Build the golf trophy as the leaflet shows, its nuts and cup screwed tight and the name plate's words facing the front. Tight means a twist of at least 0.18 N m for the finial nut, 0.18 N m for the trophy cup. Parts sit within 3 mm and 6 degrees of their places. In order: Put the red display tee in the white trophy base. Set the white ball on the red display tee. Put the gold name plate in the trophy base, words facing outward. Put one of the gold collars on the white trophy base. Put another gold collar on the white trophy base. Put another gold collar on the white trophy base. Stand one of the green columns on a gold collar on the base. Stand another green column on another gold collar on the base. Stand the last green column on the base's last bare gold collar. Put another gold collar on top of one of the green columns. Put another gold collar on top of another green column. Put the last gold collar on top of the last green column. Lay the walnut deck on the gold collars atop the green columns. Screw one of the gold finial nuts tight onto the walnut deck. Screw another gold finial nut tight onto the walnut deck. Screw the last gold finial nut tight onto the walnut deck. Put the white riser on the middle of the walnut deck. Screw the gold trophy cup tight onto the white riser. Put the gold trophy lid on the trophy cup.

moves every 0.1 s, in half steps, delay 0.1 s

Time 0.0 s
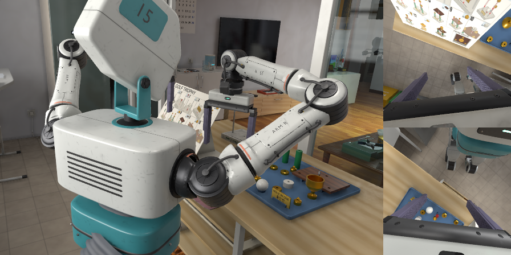C518 R531590479500600500414500550128e576537420 L467582555500600500587500450128e401529522

hold
R500496500 L500496500
R500486500e500486500 L500486500e500486500
R500472500e500470500 L500472500e500470500
R500462500e500460500 L500460500e500460500
R500454500e498458501 L500452500e502458499
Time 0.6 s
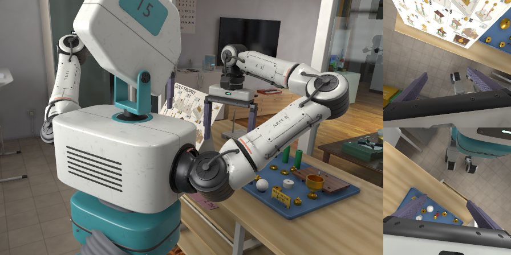C518 R531587479500600500414500550128e576533420 L467578555500600500587500450128e401526522

R500450500e498458501 L500450500e502458499
R500454500e500458500 L500456500e500460500
R500458500e500458500 L500458500e500458500
R500460500e500458500 L500460500e500458500
R500462500e500460500 L500462500e500458500
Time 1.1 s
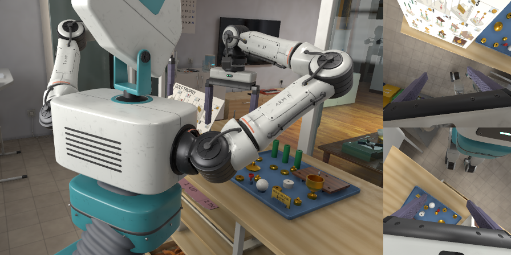C518 R531573479500600500414500550128e575521420 L467564555500600500587500450128e401514522

R500460500e500460500 L500460500e500460500
R500460500e500460500 L500460500e500460500
R500460500e500460500 L500460500e500460500
R500462500e500460500 L500462500e500460500
R500462500e500460500 L500462500e500460500
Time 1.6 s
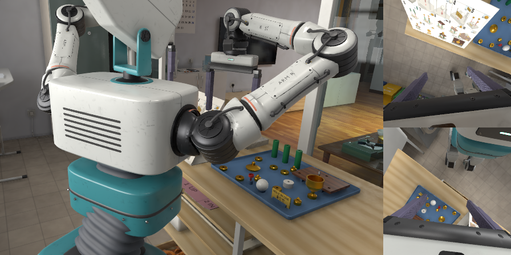C518 R531561479500600500414500550128e575510420 L467553555500600500587500450128e401502522

R500468500e502462499 L500468500e498462501
R500480500e503472500 L500480500e497470503
L500494500
hold
hold
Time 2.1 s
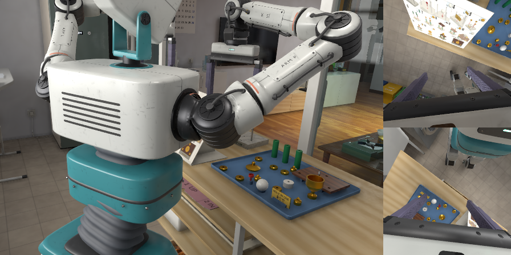C518 R531556479500600500414500550128e576502420 L467547555500600500587500450128e401494522

hold
hold
B500500501
B500500507
B500500516
B500500527
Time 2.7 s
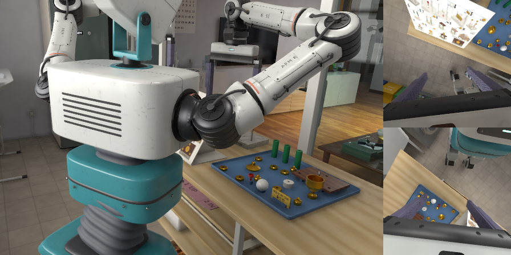C518 R530556480500600500413500549128e576502421 L465547555500600500587500451128e400494521

L497500500 B500500537
R498500501 B500500546
B500500553
L498500501 B500500560
B500500567
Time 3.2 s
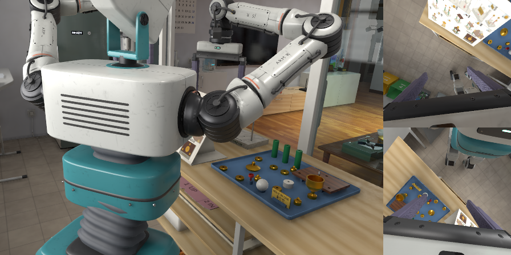C518 R519556492500600500406500533128e575502440 L443547555500600500594500467128e386494512

L497500500 B500500571
B500500574
B500500577
B500500578
B500500576
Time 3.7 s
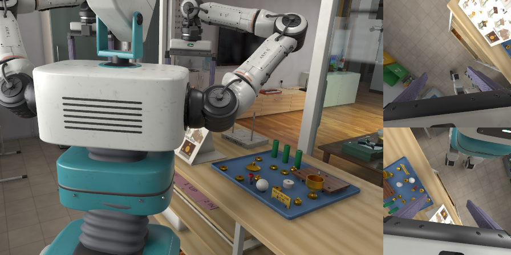C518 R497556507500600500400500505128e565502472 L405547545500600500600500495128e364494489

B500500574
R500500500 B500500571
B500500566
B500500559
B500500552
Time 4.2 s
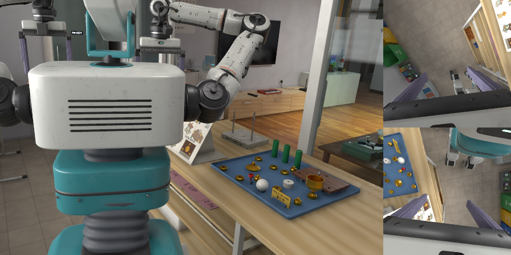C518 R473556516500600500402500478128e547502501 L374547527500600500597500522128e349494460

L503498500 B500500545
B500500536
L501500502 B500500526
B500500516
R503500500 L503500503
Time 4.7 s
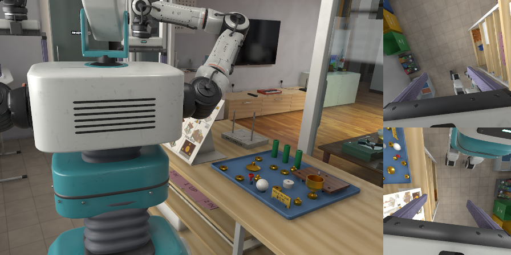C518 R459556517500600500407500464128e534502515 L360547514500600500593500536128e345494443

B504500501
B512500499
B521500500
B529500500
B536500500
